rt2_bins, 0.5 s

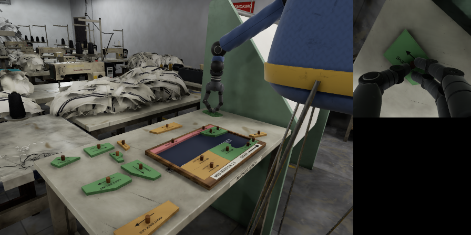R 699 -650 34, 0 0 -100, -87 -50 0, 2, tips 0 -14 177, 15 13 179, -15 9 177. Base. Camera 47 505 427, 59 -73 -33, -76 -64 5

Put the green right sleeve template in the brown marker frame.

0 128 128 143 128 128 128 255 128 128 128 128 128 128 128 127 128 128 128 128
